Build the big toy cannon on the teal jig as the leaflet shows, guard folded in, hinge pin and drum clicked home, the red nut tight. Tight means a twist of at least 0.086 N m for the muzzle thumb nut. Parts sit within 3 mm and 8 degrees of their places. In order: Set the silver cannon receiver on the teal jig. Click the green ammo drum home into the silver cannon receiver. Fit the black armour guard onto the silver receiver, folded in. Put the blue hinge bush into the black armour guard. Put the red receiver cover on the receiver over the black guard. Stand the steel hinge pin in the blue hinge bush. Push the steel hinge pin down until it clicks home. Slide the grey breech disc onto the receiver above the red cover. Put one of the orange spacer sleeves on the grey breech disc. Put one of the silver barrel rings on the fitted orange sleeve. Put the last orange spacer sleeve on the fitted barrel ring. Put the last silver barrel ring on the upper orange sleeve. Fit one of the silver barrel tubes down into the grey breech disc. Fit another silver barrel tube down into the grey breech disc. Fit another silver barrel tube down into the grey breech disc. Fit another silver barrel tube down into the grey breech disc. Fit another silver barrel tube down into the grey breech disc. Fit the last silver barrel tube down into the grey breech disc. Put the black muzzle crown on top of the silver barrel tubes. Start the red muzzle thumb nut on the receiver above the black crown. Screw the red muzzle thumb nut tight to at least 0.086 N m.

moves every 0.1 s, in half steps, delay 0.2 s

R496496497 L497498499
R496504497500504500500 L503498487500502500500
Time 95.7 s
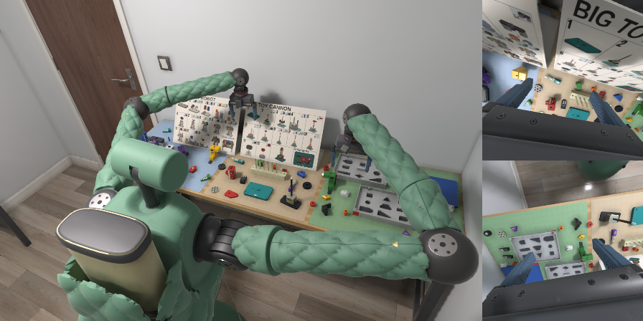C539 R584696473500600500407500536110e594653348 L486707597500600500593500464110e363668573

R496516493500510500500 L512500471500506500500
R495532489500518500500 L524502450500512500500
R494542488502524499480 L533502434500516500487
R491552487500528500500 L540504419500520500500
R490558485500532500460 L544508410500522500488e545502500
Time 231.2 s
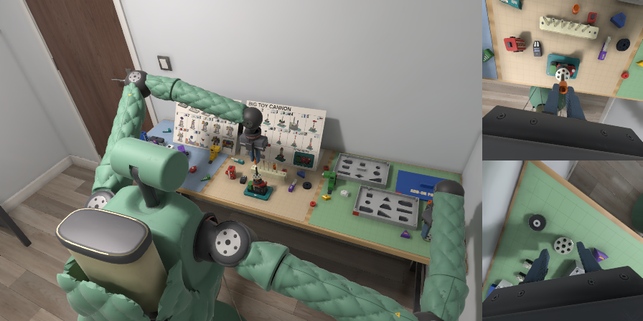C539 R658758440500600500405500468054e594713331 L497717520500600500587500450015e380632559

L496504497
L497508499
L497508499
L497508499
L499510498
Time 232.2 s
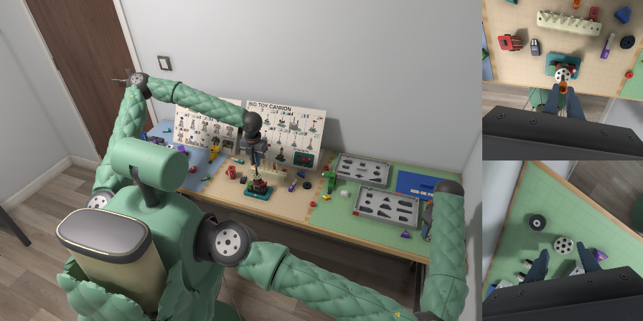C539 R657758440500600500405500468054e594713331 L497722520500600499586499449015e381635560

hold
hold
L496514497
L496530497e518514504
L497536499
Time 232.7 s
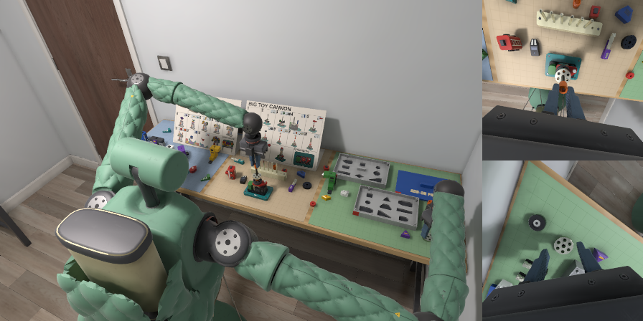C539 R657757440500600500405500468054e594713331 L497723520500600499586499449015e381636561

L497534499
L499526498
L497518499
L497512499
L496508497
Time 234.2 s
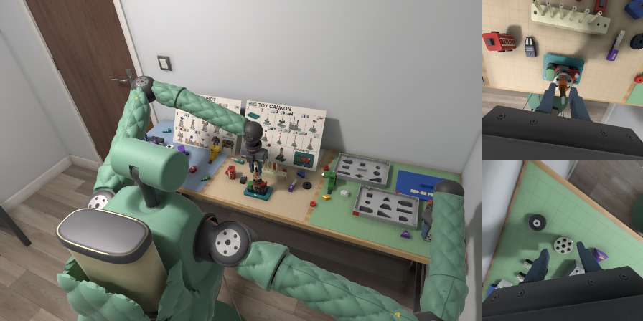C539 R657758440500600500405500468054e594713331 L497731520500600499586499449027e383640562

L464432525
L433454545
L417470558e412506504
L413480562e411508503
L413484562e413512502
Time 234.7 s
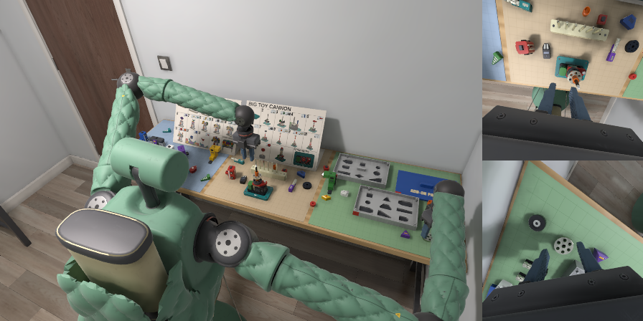C539 R657758440500600500405500468054e594713331 L487716527500600499586499449027e371634561

L412484561e412516500
L416486559e417518495
L413486562
L414486560503500501500
L413486562e422520488
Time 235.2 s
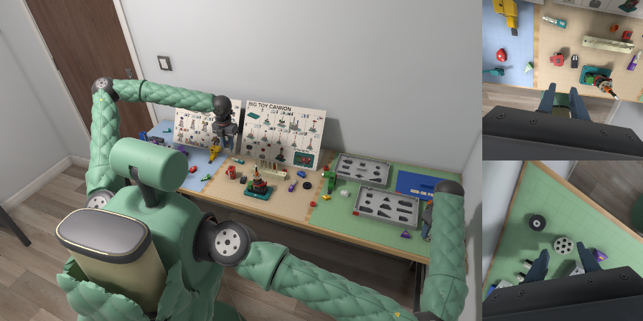C539 R657758440500600500405500468054e594713331 L465712545500600499586499449027e343637561

L421490556e435518486
L432498548e445522490
L453512531e470522498
L474524515
L489518505
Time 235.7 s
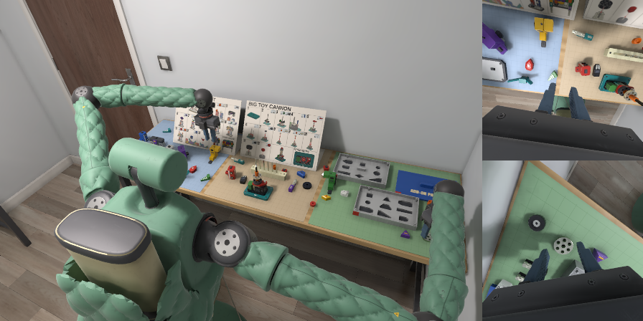C539 R657757440500600500405500468054e594713331 L445711560500600500586499449027e320643557

hold
L497498499
hold
R497498499
R496508500
R493520499
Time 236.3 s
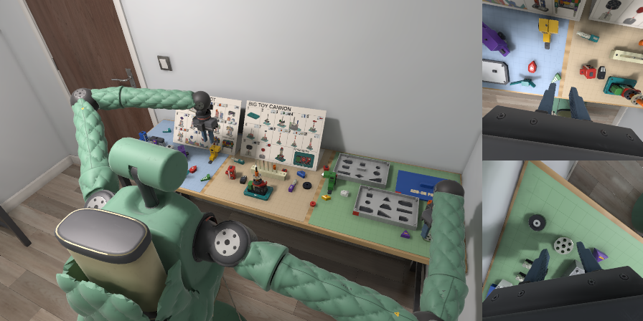C539 R657758440500600500405500468054e594713331 L443714562500600500586500449027e317645557

R495524498499500498500
R497522499
R497512499
hold
hold
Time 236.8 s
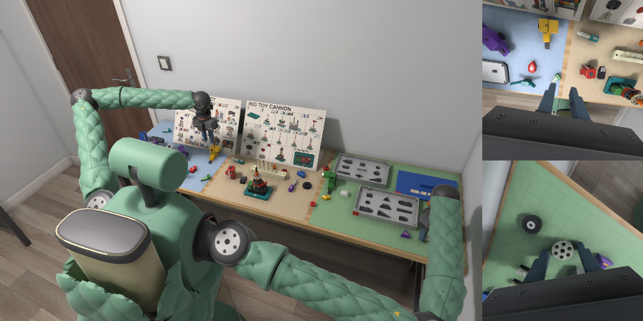C539 R657764440500600500405500468054e593713331 L443714562500600500586500449027e317645557

R497496499500500500480
hold
hold
hold
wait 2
R499492498
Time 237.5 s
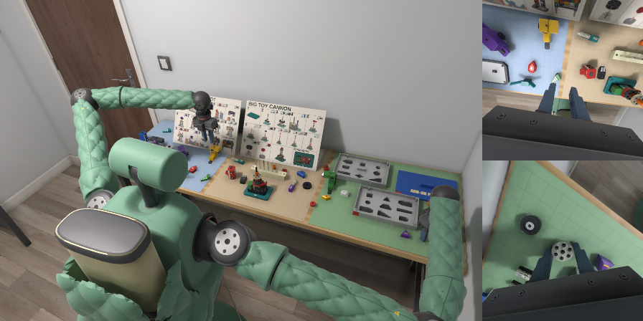C539 R657764440500600499405500468040e593713331 L443714562500600500586500449027e317645557

R499476498
R497456499
R498432501e506498512
R496412502e508498516
R490398503
R477400507500498500500
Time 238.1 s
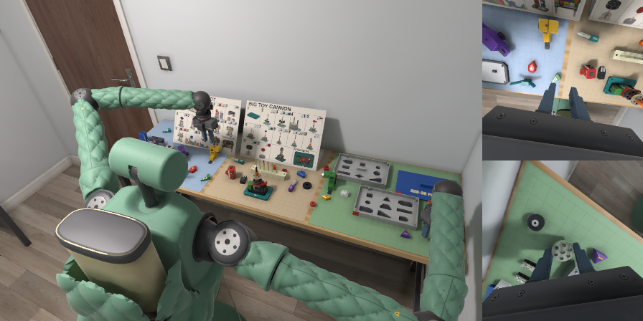C539 R657756440500600500405500468040e594713331 L443714562500600500586500449027e317645557

R447424523500494500500
R417456536500490500500e510494520
R403472543500488500500
R399480545501488502500
R399484545499488503500
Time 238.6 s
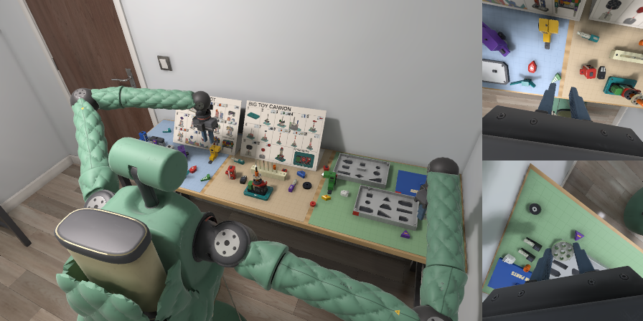C539 R647735445501600500407501464040e595711334 L443714562500600500586500449027e317645557

R399484545500490500500
R396484546500490500500e515482530
R397484544501488502500e516484537
R399482545501488502500
R399482545501488502500
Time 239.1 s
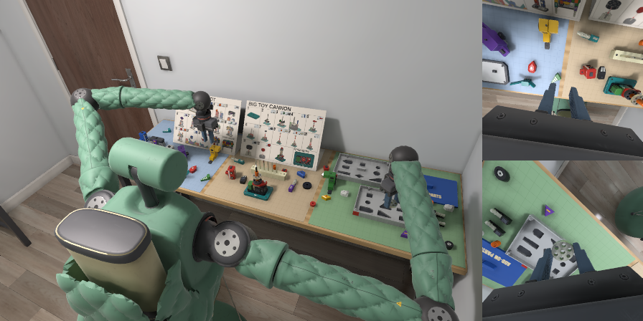C539 R620731459501600499411501454040e598707339 L443714562500600500586500449027e317645557

R399484545501488502500
R399484545501488502500
R399484545500490500500
R398484546500490500500
R399482545501488502500
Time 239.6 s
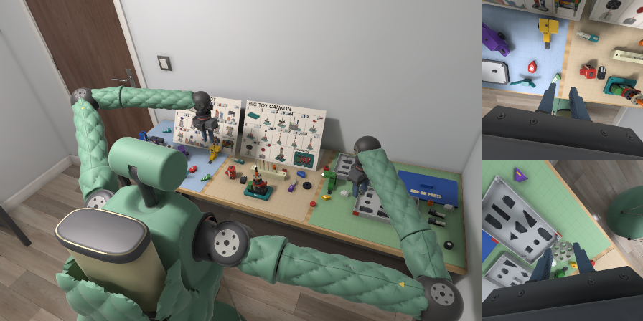C539 R594727472501600500417501445040e603699349 L443714562500600500586500449027e317645558

R398482543501488502500
R400482542501488502500e511444584
R399482545501488502500
R399480545500490500500
R401484544500490500500
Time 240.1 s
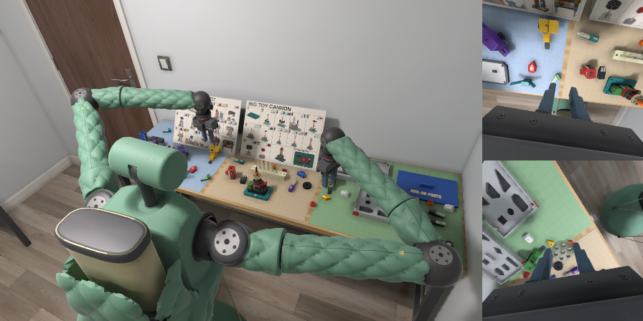C539 R567724485500600500423500436040e608687368 L443714562500600500586500449027e317645557

R399484545501488502500e496438603
R401484544501488502500e490436604
R397480544500488500500e486438613
R398482543500488500500e482446610
R401484544501488502500e473448610
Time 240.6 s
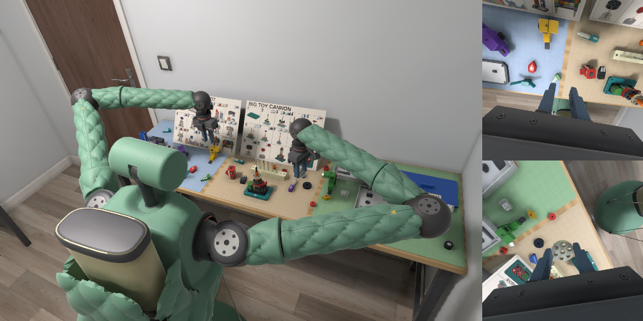C539 R540720499500600500430500428040e609670393 L443714562500600500586500449027e317645557

R399482545501490502500e468448613
R400482542501490502500e462452611
R400484542500488500500e455456615
R410492539500490500500e458468602
R425502534501492502500e461480587
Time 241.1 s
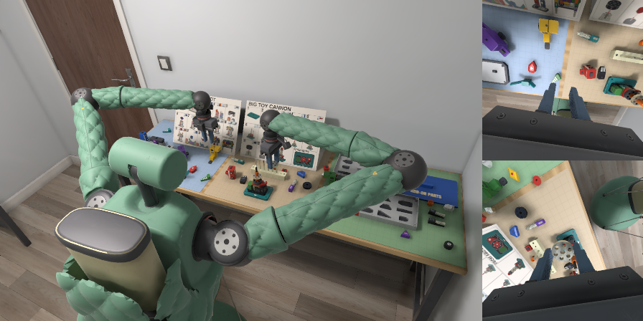C539 R514716512500600500438500421040e602654423 L443714562500600500586500449027e318645557

R450516521501494502500
R477526507
R494518501
R499506498
hold
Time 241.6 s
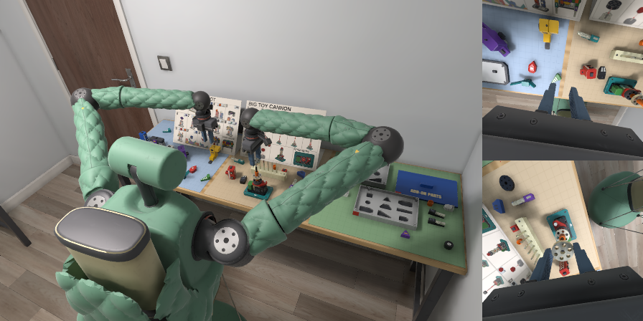C539 R497718520500600499444500417040e595649442 L443714562500600500586500449027e318645557

hold
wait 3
R501498497
hold
hold
hold
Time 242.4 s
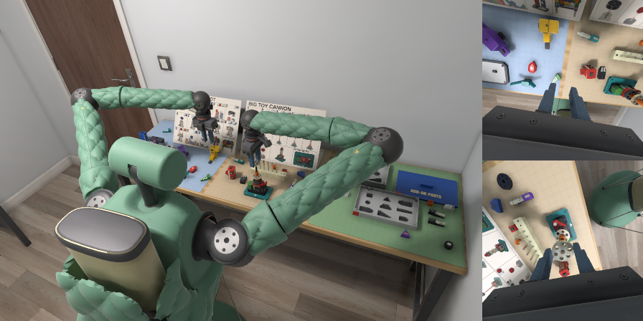C539 R497720520500600500444500417040e595650442 L443714562500600500586500449027e317645557

R499498498
R499502498501500497500
R501504497
hold
R499502498
R499504498
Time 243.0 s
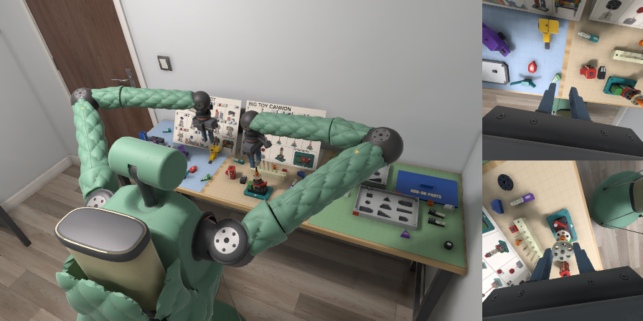C539 R498721520501600500444500417040e595650442 L443714562500600500586500449027e317645557

R499508498
R499508498
R499508498
R499508498
R499510498
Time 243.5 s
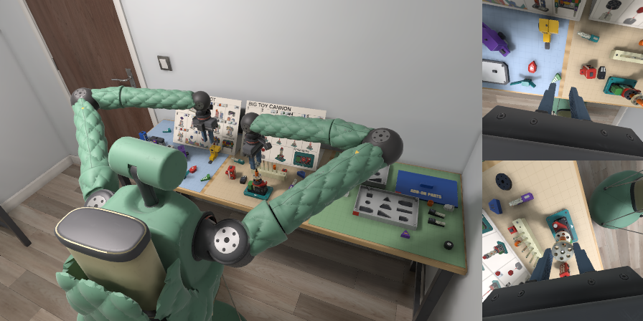C539 R498723520501600500444500417040e595651443 L443714562500600500586500449027e317645557

R499510498
R499506498
hold
hold
hold
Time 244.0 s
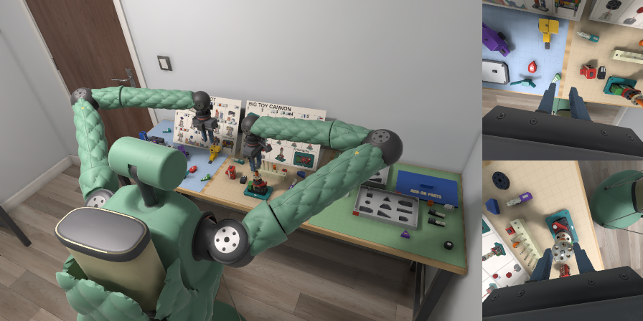C539 R498726520501600500444500417040e595653443 L443714562500600500586500449027e317645557

R497510499
R499520498e496510513
R499520498e497506511
R499514498e498508510
R499510498
R499510498
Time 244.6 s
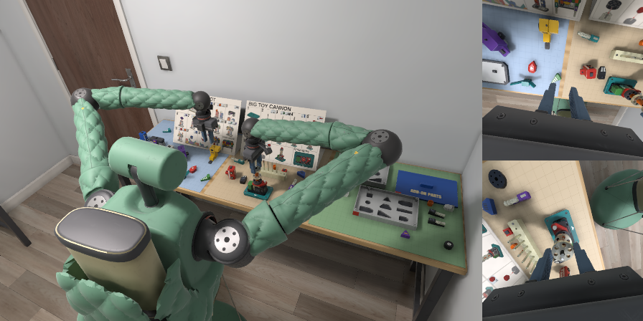C539 R498729520501600500444500417040e595653444 L443714562500600500586500449027e317645557

hold
R499500498500500500511
hold
hold
hold
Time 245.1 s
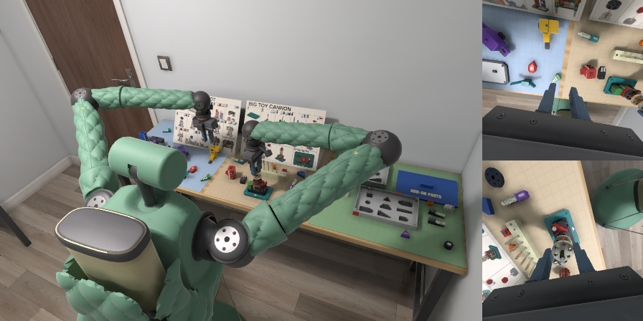C539 R498731520501600500444500417040e595654445 L443714562500600500586500449027e317645557

R499494498
R499480498
R497464499
R496444506
R497436520500502500490
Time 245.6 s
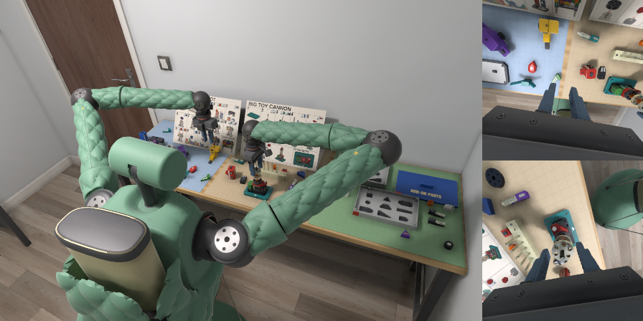C539 R498730520501600500444500417051e595654444 L443714562500600500586500449027e317645557

R492454547500504500500e477476530
R492484572500506500479
R491514583500508500500
R492536585502508499490
R492546585502508499500e467522573
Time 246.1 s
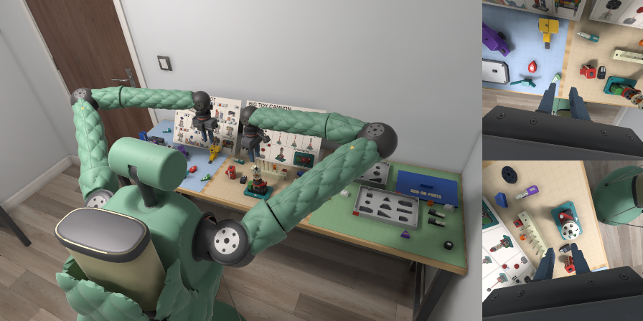C539 R497719530501600500441500419030e591649449 L443714562500600500586500449027e317645557

R491546583503508501500e466522569
R492546572503506501500e469528563
R494546555502506499500e475530553
R497542533e485526537
R499534516e492524524
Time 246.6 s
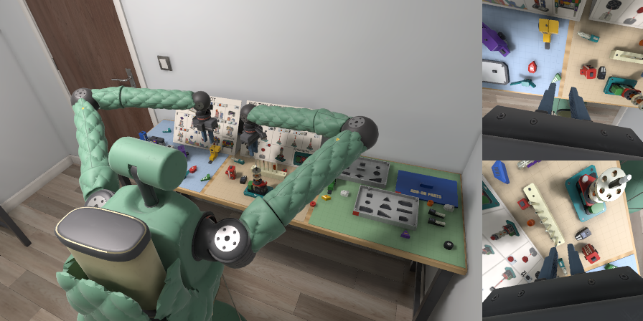C539 R496731553501600500436500423020e584653466 L443714562500600500586500449027e317645557

R500520504
hold
hold
hold
R502512499501500502500
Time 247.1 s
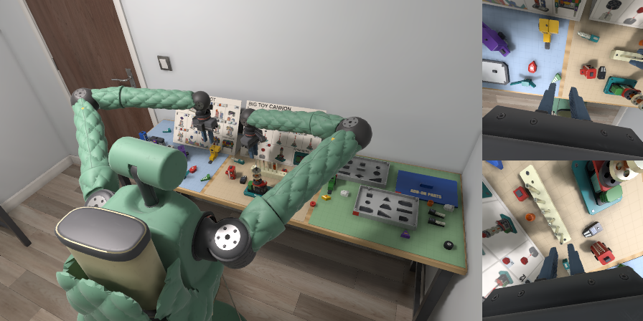C539 R495739558501600500435501424020e582657470 L443714562500600500586500449027e317645557

R502526499499502503500
R501530497
R501524497500500500500
R501512497
hold
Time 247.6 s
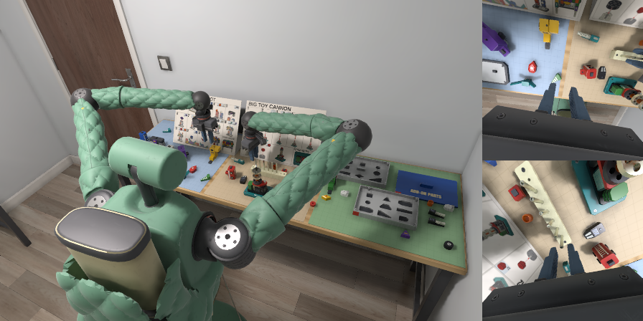C539 R496744558500600500434500425020e583660471 L443714562500600500586500449027e317645557

hold
R499496498500500500480
hold
hold
hold
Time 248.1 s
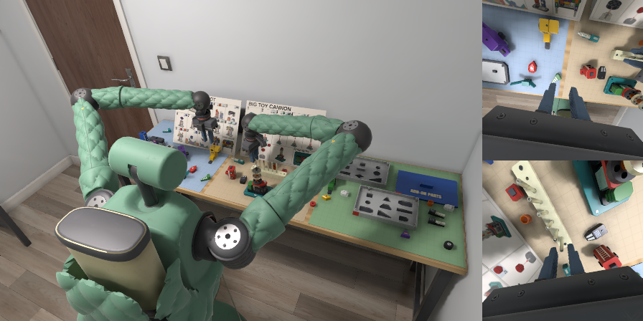C539 R496745558500600500434500425018e583661471 L443714562500600500586500449027e317645557

R499496498
R499480498
R501460497e496486500
R501440493e496474493
R499424485500504500500e498472487
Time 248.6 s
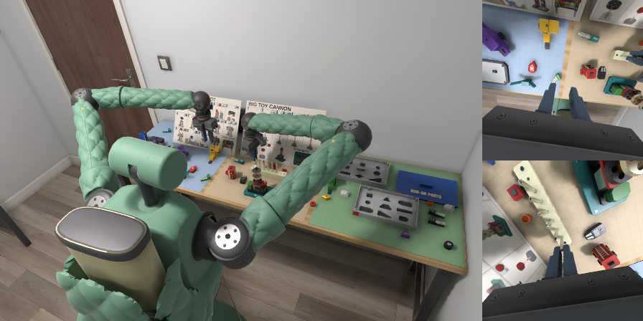C539 R496743558500600500434500425005e583660471 L443714562500600500586500449027e317645557

R501418466500508500500e505470475
R500416448500512500500e510468466
R500418435500514500500e516468456
R499424428500514500500e515470454
R501424428498516501500e514472452
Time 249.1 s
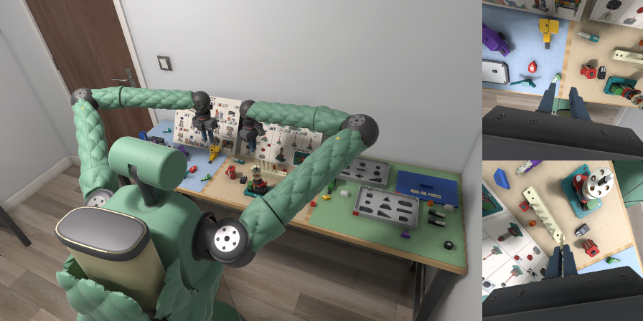C539 R495723550500600501429501429005e584650463 L443714562500600500586500449027e317645557

R499422427498516501500e514472452
R499428428498516501500e512474453
R500436430500516500500e510476454
R500482448500512500500
R500530469
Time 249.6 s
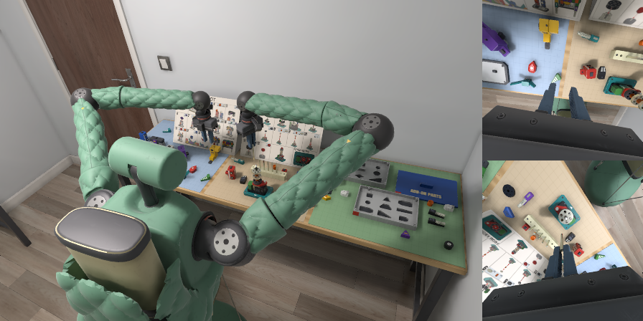C539 R495703530500600501419500441005e588640448 L443714562500600500586500449027e317645557

R500550487497502499500
R500538496
R498520496
hold
hold
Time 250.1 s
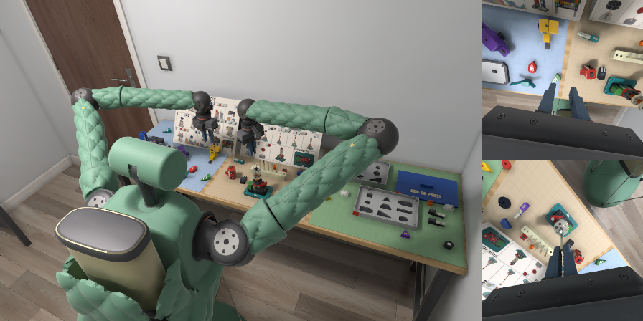C539 R495710525500600500417500444005e591642444 L443715562500600500586500449027e318645557

hold
R500498500
R500500500
R500502500
R499506498
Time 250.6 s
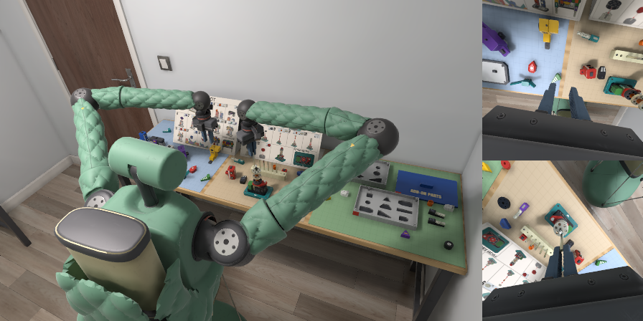C539 R495710524500600500417500444005e591643444 L443714562500600500586500449027e317645557

R499508498
R499508498e497504508
R499508498
R499508498
R499508498
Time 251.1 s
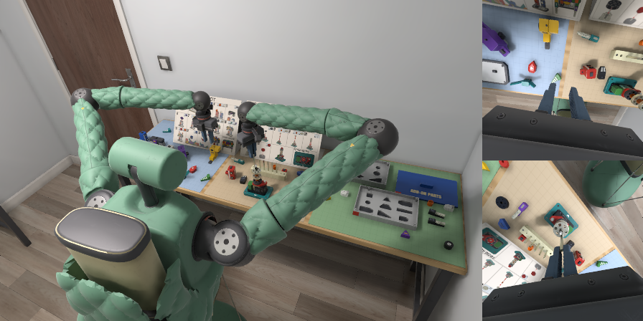C539 R495713525500600500417500444005e591643445 L443714562500600500586500449027e317645557

R499508498
R499508498
R499508498
R499508498
R499508498
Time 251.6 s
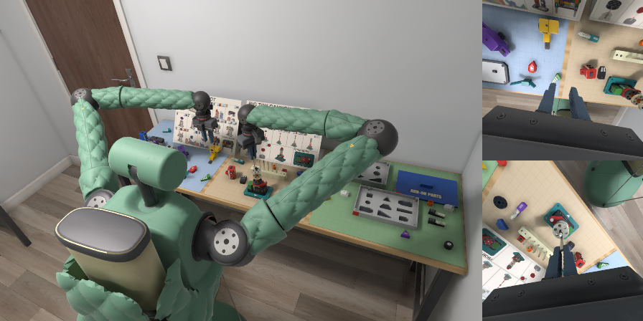C539 R495716525500600500417500444005e591644445 L443714562500600500586500449027e317645557

R499508498
R499508498
R499508498
R499508498
R499508498
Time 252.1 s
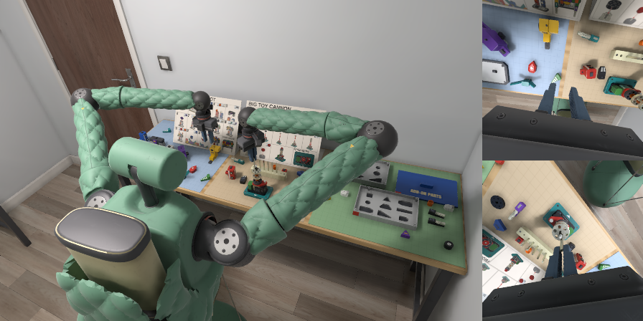C539 R495719525500600500417500444005e591646446 L443714562500600500586500449027e317645557

R498508496
R498508496
R499508498
R499508498e497504511
R499508498e497504511
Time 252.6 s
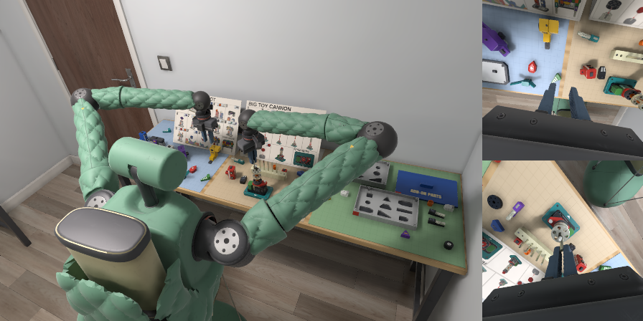C539 R495722524500600500417500444005e592647447 L443714562500600500586500449027e317645557

R499508498e500508509
R499508498e500510509
R499508498
R497508499
R499508498
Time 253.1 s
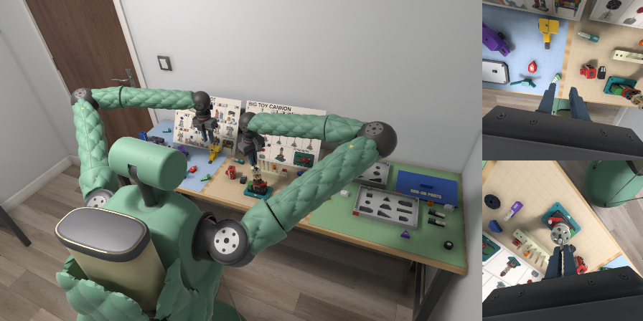C539 R495725525500600500417500444005e592648447 L443714562500600500586500449027e317645557

R499508498
R499508498
R499508498
R499506498
R499502498
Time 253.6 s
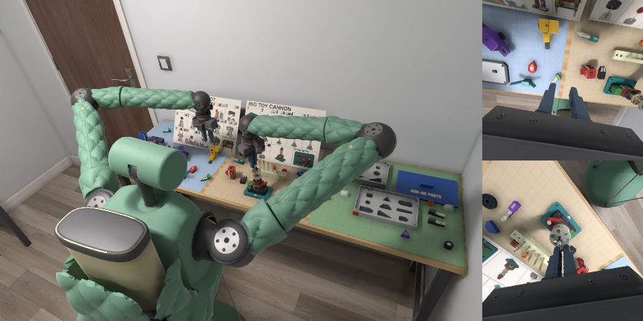C539 R495728525500600500417500444005e592649448 L443714562500600500586500449027e317645557

hold
R499498498
hold
R499498498500502500510
R499498498500502500508
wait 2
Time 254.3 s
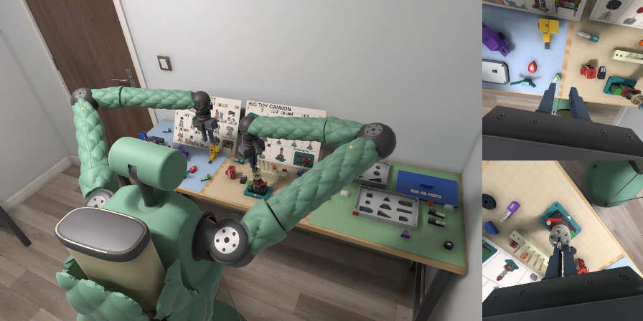C539 R495729525500600500417500445009e592650448 L443714562500600500586500449027e317645557

R499494498
R499478498
R502460499
R513444507e497484490
R527444518501498502504e501488484
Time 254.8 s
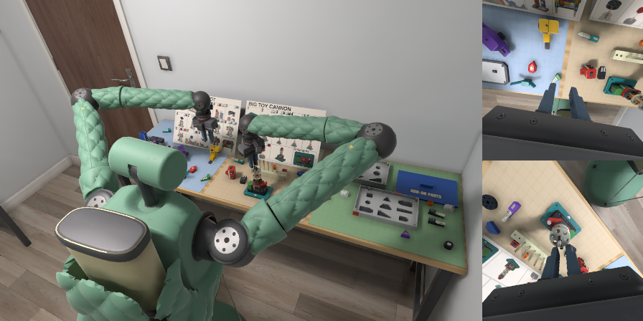C539 R495726525500600500417500445013e592649448 L443714562500600500586500449027e317645557

R549480535e510512488
R569524548500500500503e515536499
R577548555e519544502
R574554552e514542506
R568554546e511540508
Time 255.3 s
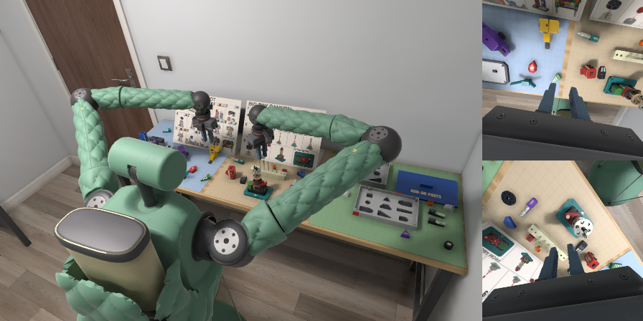C539 R507722533500600500417499444019e594650443 L443714562500600500586500449027e317645557

R555550537e507532510
R535548525
R515540512
R504522503
R500506500502500499500
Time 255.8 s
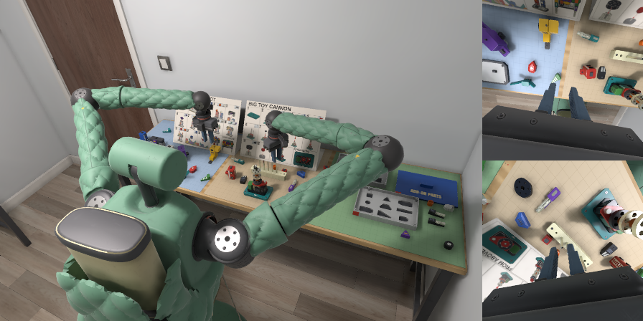C539 R522737543499600500417499444019e597658443 L443714562500600500586500449027e317645557

hold
hold
hold
R499510498
R499524498
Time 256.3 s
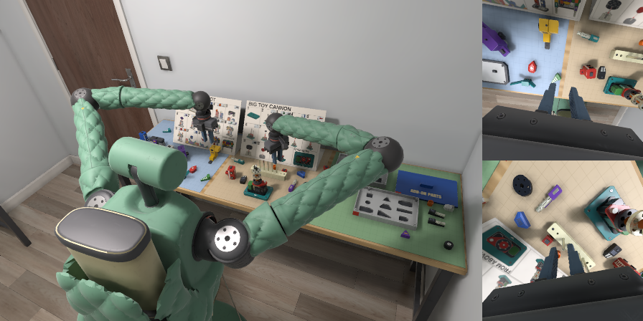C539 R523739543500600500417500444019e598660444 L443714562500600500586500449027e317645557

R499528498
R499522498
R498512496
R496504497
R497498499
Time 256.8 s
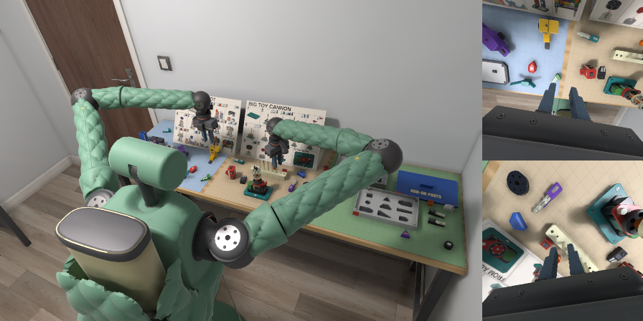C539 R523745543500600500417500444019e598663445 L443714562500600500586500449027e317645557

hold
R499496498499500498480
hold
hold
hold
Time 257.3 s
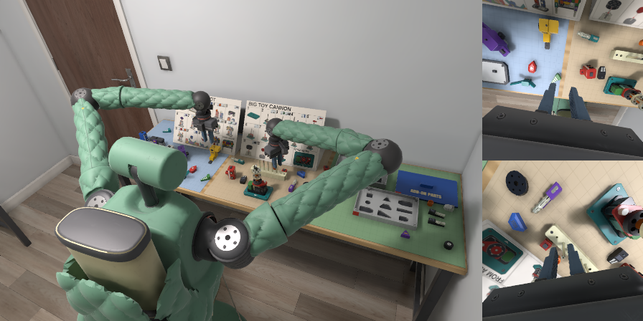C539 R523745543500600500417500444016e598663445 L443714562500600500586500449027e317645557

R499494498
R499480498
R497460499e495484503
R495438494e493474499
R489422488e495472494
